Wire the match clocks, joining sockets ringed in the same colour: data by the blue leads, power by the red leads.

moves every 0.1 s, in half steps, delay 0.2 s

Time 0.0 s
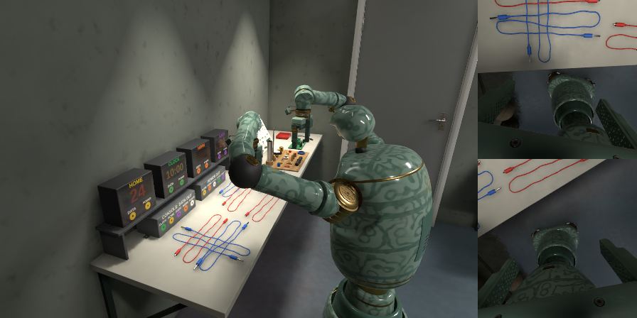C520 R569594552500600500564500576110e629557588 L507611496500600500564500577110e502574425

hold
R502494498 L502494498
R504482498e502486496 L502482498e510472494
R504466496e506470494 L504466498e518450492
R504452496502500502500e506458490 L506450498502500502500e520438493
R504446496e508452486 L504444498e522436495
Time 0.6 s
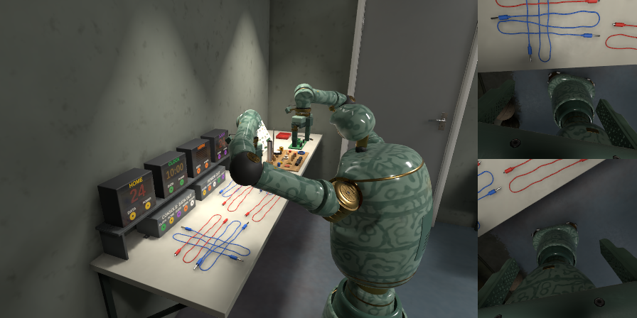C520 R569591552500600500565500576110e629555588 L507609496500600500564500577110e503571425

R500448500e508452486 L500448498e520440497
R500452500e506454486 L500452500e516446498
R500458500e506458488 L500458500e514450498
R502460500e506460490 L500460500e512454498
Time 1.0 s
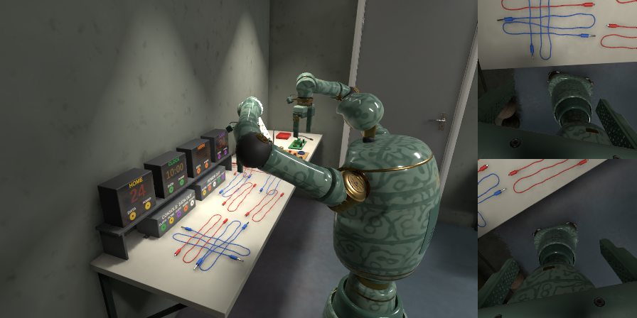C520 R570580551499600501565500576110e631545585 L508597495499600501564500577110e508558424

R500460500e504460490 L500458500e512454498
R500460500e504458490 L500460500e510454500
R500458500e504458490 L500458500e510452500
R500460502e504458492 L500460500500500500500e510452500
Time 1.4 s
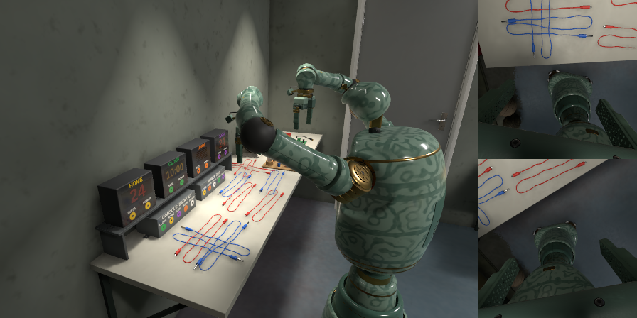C520 R569571551499600501564500576110e632536582 L508588495499600501564500577110e511547424

R498470502498500500500e502462494 L500470500e508456500
R498484502e500476498 L498484500e504472500
L498496502e502488502
R500500500 L500500502500500498500
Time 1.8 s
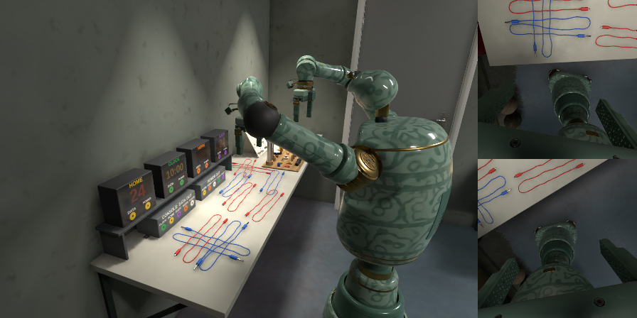C520 R569564551499600500565500576110e633528581 L508581496499600500564500577110e513537424

L500498500
hold
hold
hold
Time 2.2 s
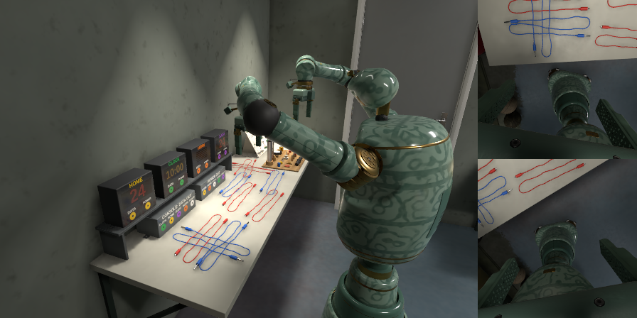C520 R569564552499600500565501576110e633527581 L507581496500600500564500577110e513536424

R500500498
R496500492496502502500
R494502486490506504500e502502502
R492502482486508506500e504502502
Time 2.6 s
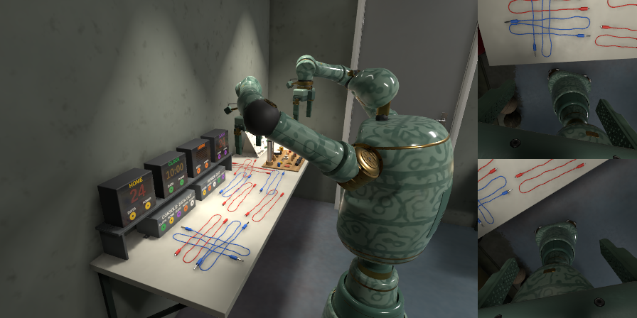C520 R569564551499600499565501576110e633527581 L507581496500600500564500577110e513536424

R491502476484510508500e504504506
R487500468478514507500e504506508
R485498460472516509500e508506508
R481496451468520509500e506510510
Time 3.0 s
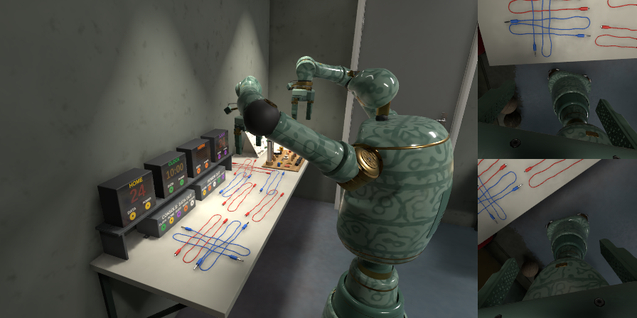C520 R567564547494599489569512571110e633528582 L507581496500600500564500577110e513536424

R479488447462526507500e506512512
R478480441454530507500e510512512
R476472435448534505500e512514514
R474460433440540500500e512514514
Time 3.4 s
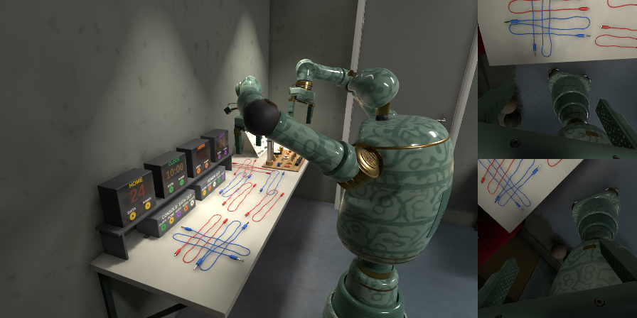C520 R562563536485593465579532553110e634529584 L507581496500600500564500577110e513536424

R472446435432544496500e512516516
R468434443426548490500e514518516
R463420453418552482500e514518516
R459410467411554476500e514522518
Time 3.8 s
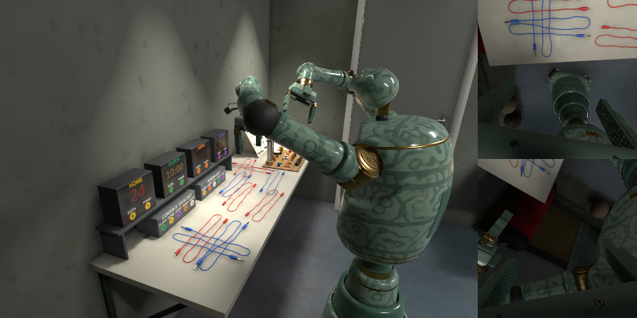C520 R556554523471570435589545509110e636532586 L507581496500600500564500577110e513536424

R456402487405556469500e516522518
R452400511399556461500e516520516
R447404537393554455500e516522516
R442416562387554449500
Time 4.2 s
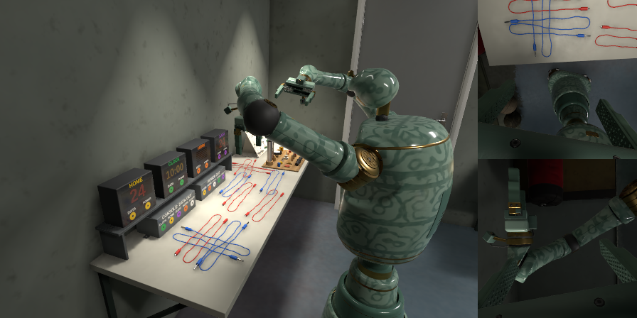C520 R547535517450528418587512452110e639535589 L507581496500600500564500577110e513536424

R442436586383554445500
R445460609381552445500
R451486623379550443500
R458518631379550443500
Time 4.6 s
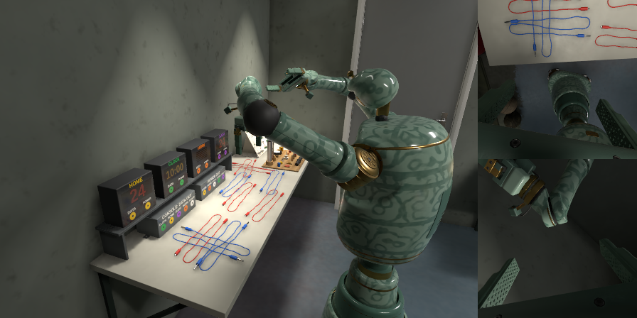C520 R535519532423490437553435446110e642539592 L507581496500600500564500577110e513536424

R468548635379550443500
R485576630383552445500
R503600620389554445500
R521620605393556445500
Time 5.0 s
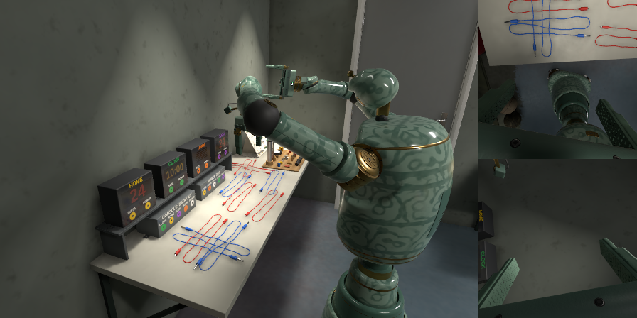C520 R527524560402490480507401514110e646544596 L507581496500600500564500577110e513536424

R538630587401556447500e516516508
R552634567409558448500e514516508
R567630552417558450500e512510504
R579622536427558450500e512510504
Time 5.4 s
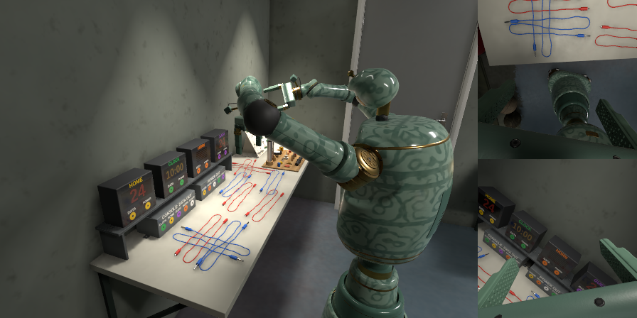C520 R532550581405528514493440580110e650548598 L507581496500600500564500577110e513536424

R585610524437554450500e512504502
R588596512447550453500e510504502
R590582504455548455500e508506502
R588568498463544457500e508500500
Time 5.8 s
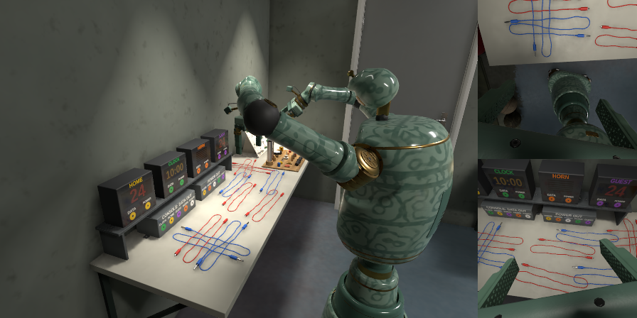C520 R548575588431569522518487598110e653551599 L507581496500600500564500577110e513536424

R582554494471538461500e506500500
R574542490477534465500e504500500
R566534490481530469500e504500500
R558524492485524472500e502500500
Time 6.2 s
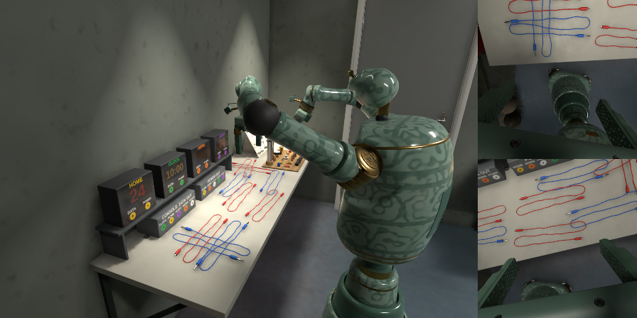C520 R566589588460590518545502589110e655552599 L507581496500600500564500577110e513536424

R550516493487520476500e502500500
R540512495490516482500e500502500
R530508495494512486500e502500500
R520506497496506490500
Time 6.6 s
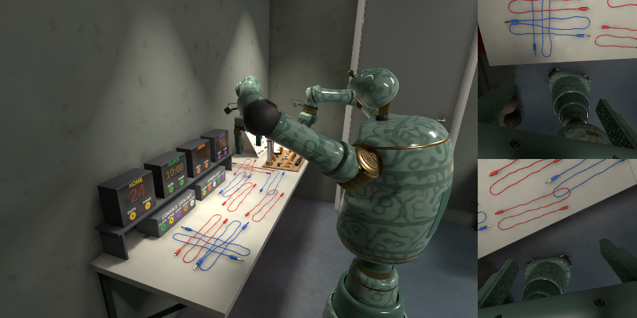C520 R576594586479597513559502581110e656552599 L507581496500600500564500577110e513536424

R510502498
hold
hold
R500498498
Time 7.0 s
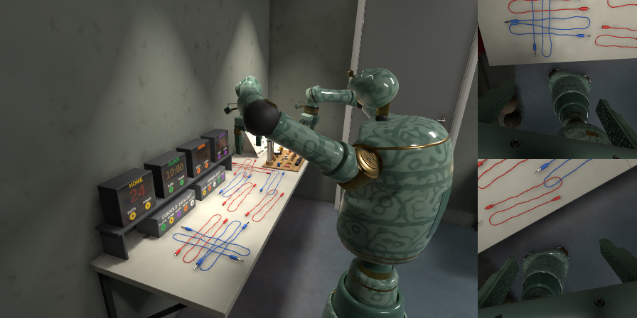C520 R581596586486598511564500577110e657552599 L507581496500600500564500577110e513536424

B502499501
B505496505
B510493510
B515489514
B519487517
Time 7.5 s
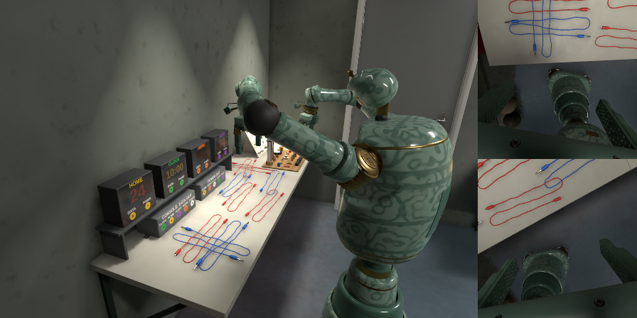C520 R579595586486598511563500578110e656552601 L507581496500600501563500578110e513536424

B522485520
B525483522
B526482523
B525483523
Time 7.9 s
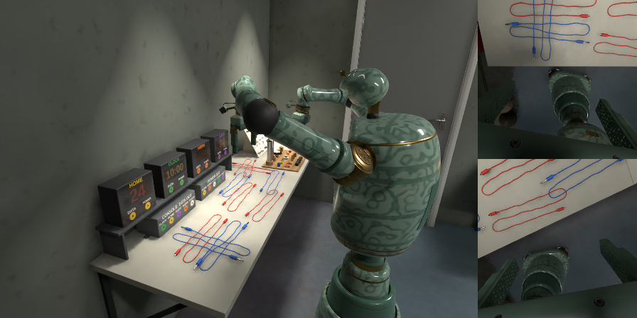C520 R571595593486598511559500581110e647552611 L503581499500600500559500580110e513536427

B524484522
R502498496500502500500 B522485520
B518487517
R502500500500500500500 B514490514
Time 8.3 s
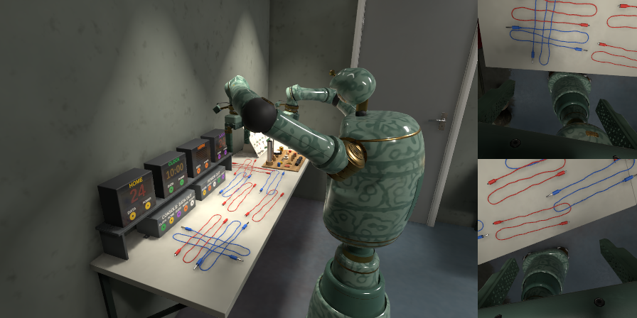C520 R558595602485598509553500585110e633552624 L497581503500600500553500585110e512536432

B510493509
B506496505
B503497503
B505495505
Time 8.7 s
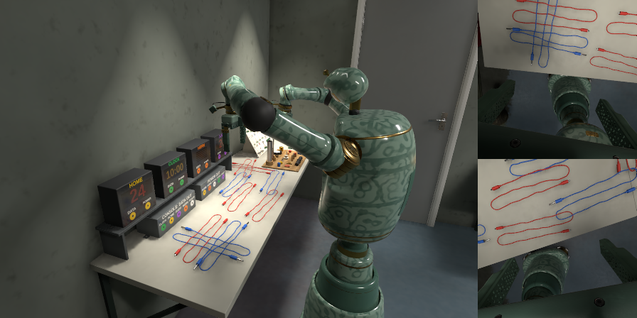C520 R551596606485598509550500586110e624552632 L494581505500600500550500587110e512536435

R502498498 B510490510
B516485516
B520480521
B522477523
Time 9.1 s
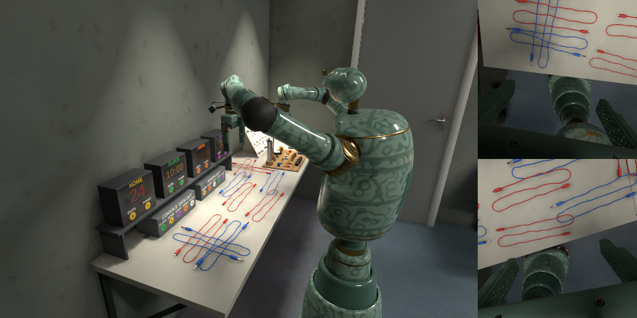C520 R548595608485598509548500588110e621552635 L493581506500600501548499588110e512536436

B524476525
B524477525
B523477524
B521479522
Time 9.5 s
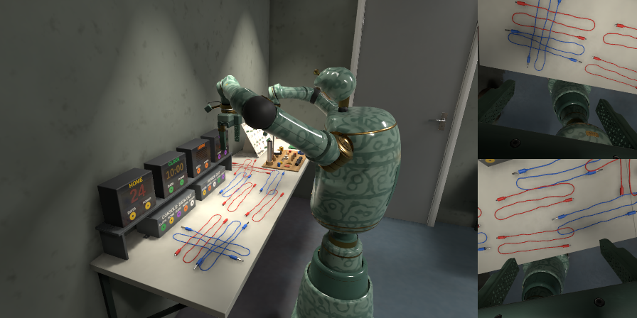C520 R538595615484598507543500590110e608552648 L489581510500600500543500590110e513536442

B518483518
B513487513
B508492508
B504496504
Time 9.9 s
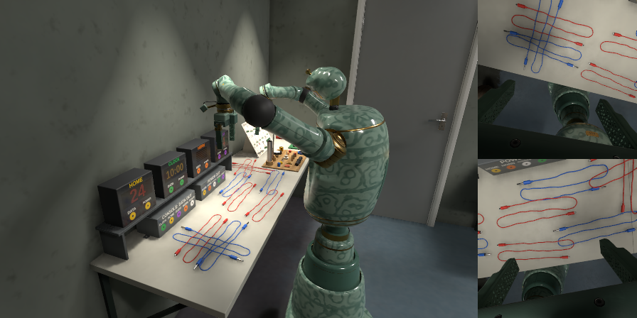C520 R526596623484598506537500593110e595552659 L485581515500600500536500593110e513536447

B504495505
B508488511
B514480518
L500500506498500500500 B519474523
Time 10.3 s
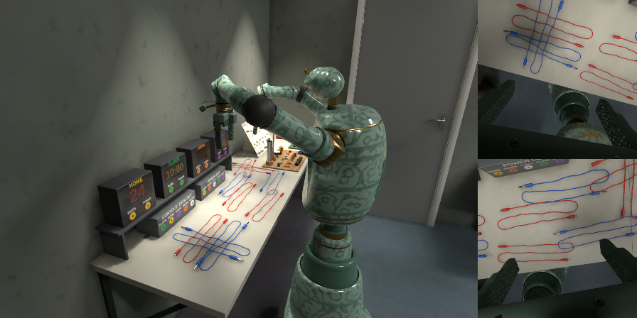C520 R524595624484598506535500594110e591552662 L484581515500600501534499594110e513536449

B522470526
L500500500 B524469528
B524469528
B521471526
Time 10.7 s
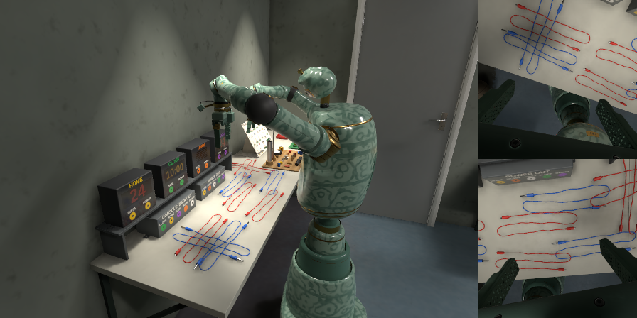C520 R513596632483598505528500596110e579552673 L481581520500600500528500596110e515536455

B518476522
B514482517
L502498496 B508489510
hold
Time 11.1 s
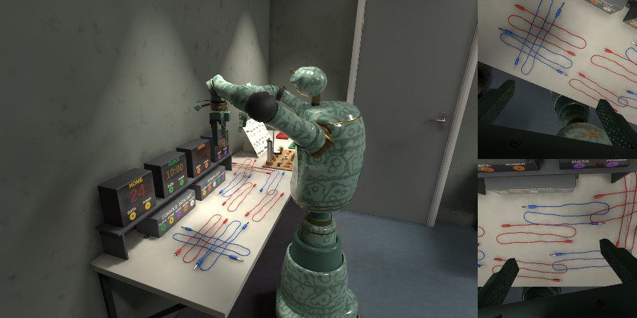C520 R502596638483598504522500598110e563552685 L478581525500600500521500598110e517536463

hold
hold
hold
hold
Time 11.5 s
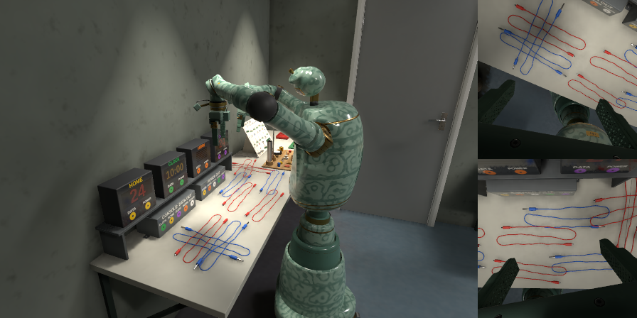C520 R500595639483598503520500598110e560552687 L478581525500600500519500598110e517536465

hold
hold
R502508506500496502497 L502508504500496502497
R502520518500492504490 L502522514500492502490
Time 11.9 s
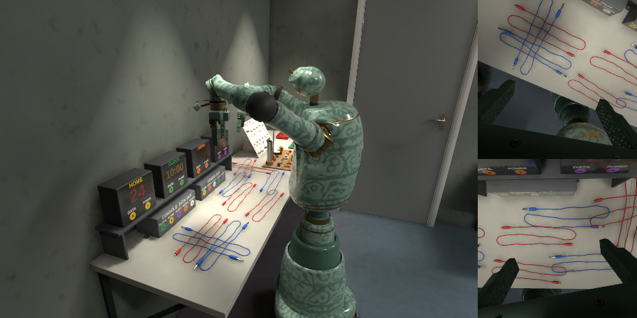C520 R500596639483598503520500598110e560552687 L478581525500600500520500598110e517536465

R503536534502486508500 L503542526500486504500
R505552546502480510490 L505560538502478506490
R504568558500472514500 L507574546502472508500
R504576566500468516491 L507584552500470508490
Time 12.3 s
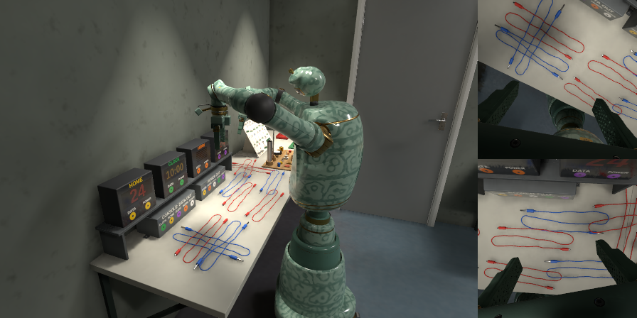C520 R500601644479598503512500599090e563556690 L478588529498600500511501599090e515537466

R504580568500468516500 L507590556500468508500
R504580568500468516490 L507590554500468508490
R506580566498468516500 L507590554500468510500
R506578566496468516490 L507590554500468510490
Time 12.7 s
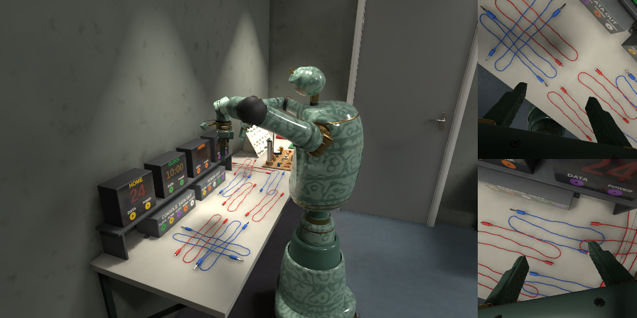C520 R500618658468595496489500599071e577570698 L479606541492600498488501599070e509540473

R504578568496468516500 L507588554500468510500
R504580568496468516490 L505588554498468510491
R504580566494468516500 L505590554498466508500
R504580566492468516490 L505590554498466508490
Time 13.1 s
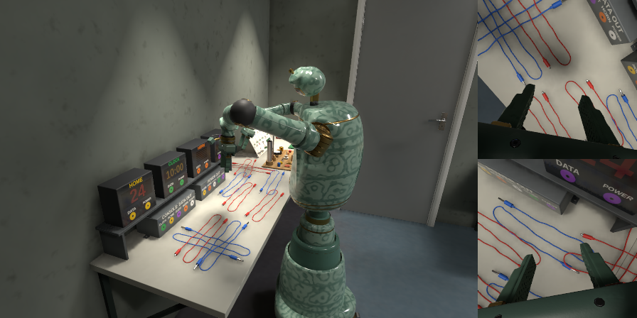C520 R501635673460590485466500594051e591578700 L480626552486599494465501594051e502544486

R506582566490468514500 L505590554496468510500
R506578566492468514493 L505588552496468510492
R504572560492470514500 L503580548496470508500
R503562552492474512497 L503568542498476506500
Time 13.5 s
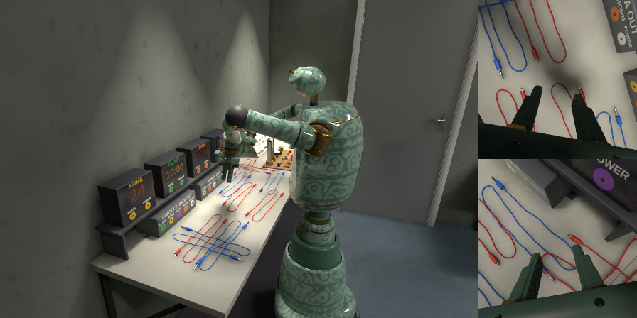C520 R502653687456584469445501583034e595581700 L481645564483598487444501583033e497552507

R501544538494480510500 L503548530498484504500
R501528524498488506500 L502528516498490504500
R502512512500494504500 L502512508500494502500
R502504502 L500502502502498502497
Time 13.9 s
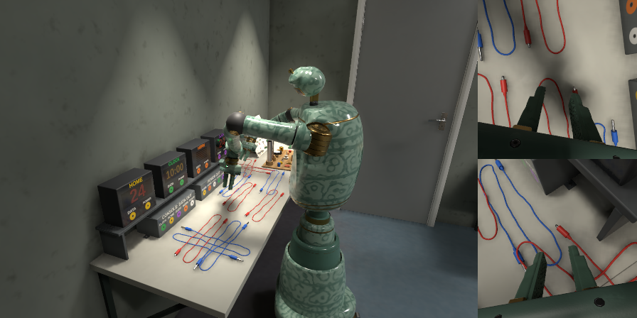C520 R502665698456579457431501573031e587588699 L482659572482597482431501573033e497562522

hold
L500500498500500500500
hold
hold
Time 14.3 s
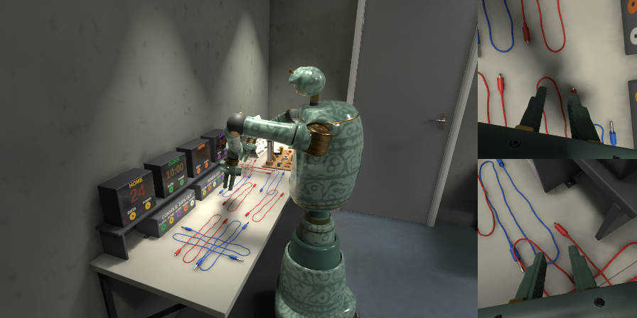C520 R502666699456578457430500571031e586589698 L482660573481597482430500571030e497563524

hold
R494504494e488498500
R484514488500498500500
R471524477500496500500
R461536469500494500500e460538485
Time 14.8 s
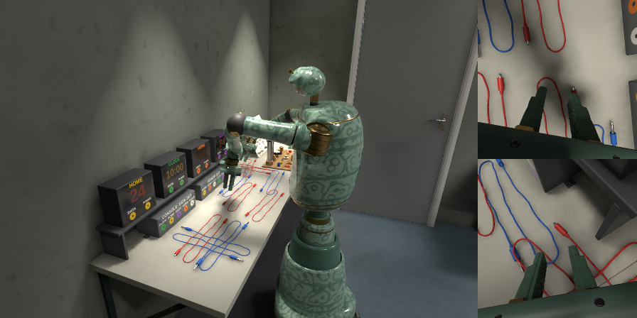C520 R502667698456578457430500572031e585589698 L482660573481597482430500571030e497563524

R457540469500494500500e459548479
R463544471500496498500e459546477
R473540479e467540479
R484536488502498500500e478536481
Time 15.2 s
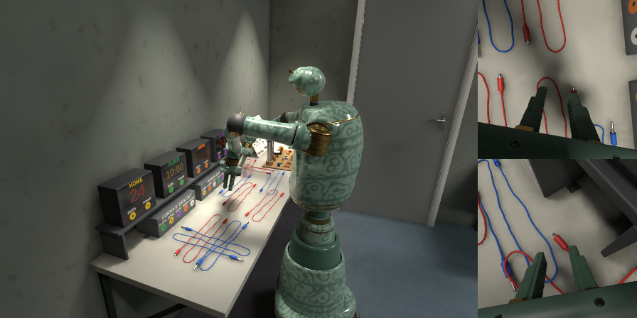C520 R495673694457578455428500569031e577596695 L482660573481597482430500571030e497563524

R494528496e490526486
R500518498e496518492 L502498500
hold
R500502500
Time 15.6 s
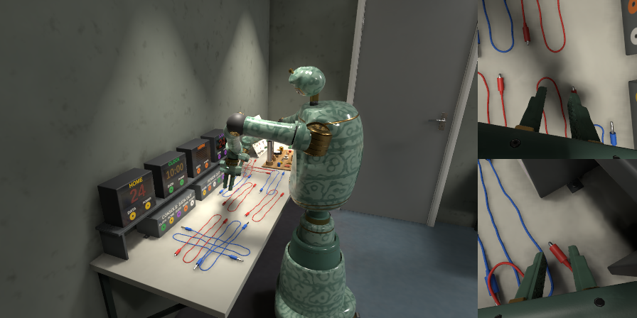C520 R490682690459579454426500567031e572604691 L482660573481597482430500571030e497563524

hold
hold
hold
R500500498
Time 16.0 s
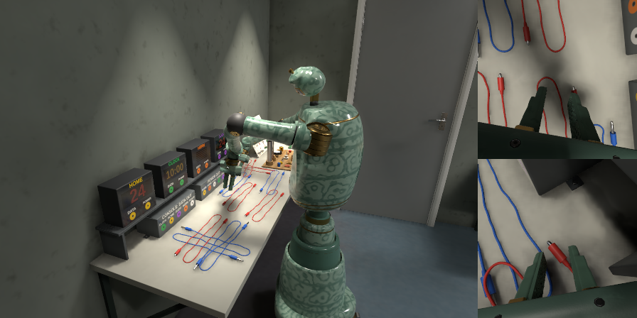C520 R490683690459579455426500567031e572605691 L482660573481597482430500571030e498563524

R500504496
R500508496
R502508498
R502508500
R500508500
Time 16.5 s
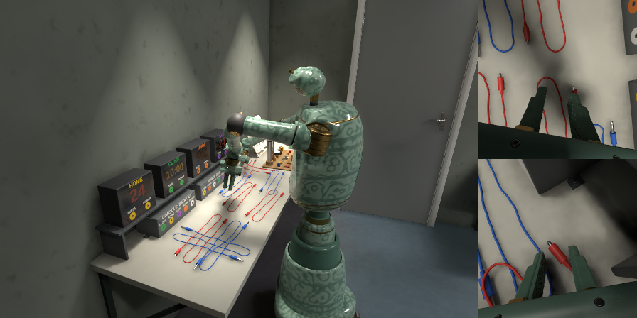C520 R490684689459579455426500567031e571606690 L482660573481597482430500571030e497563524

R500508498
R500498500
R500498500
hold
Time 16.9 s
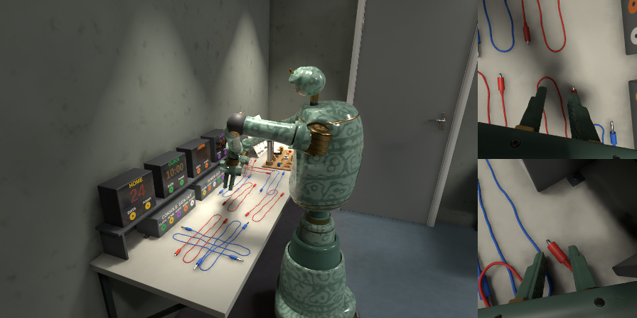C520 R490685689459579455426500568031e571607690 L482659573481597482430500571030e497563524

hold
hold
hold
R500500498500500500469
hold
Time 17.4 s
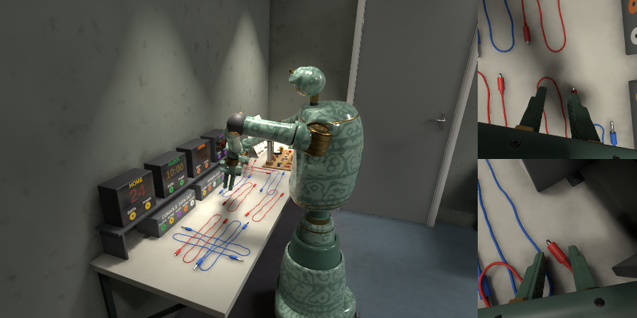C520 R490685689459579455426500568031e571607690 L482660573481597482430500571030e497563524

hold
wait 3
R500492500
R500482498
R500468496500504500500
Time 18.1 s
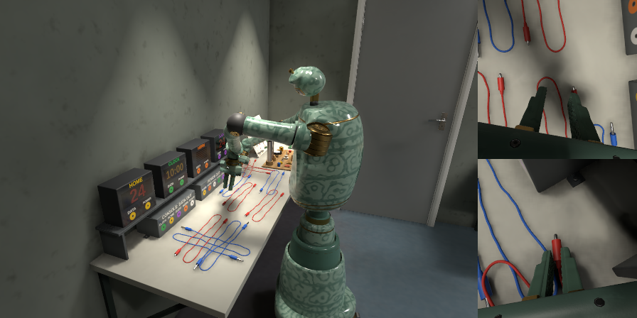C520 R490685689459579455426500568011e571607690 L482660573481597482430500571030e497563524

R500458492500508500500
R498452486500514500500
R495452476500522500500
R495454468500530500500
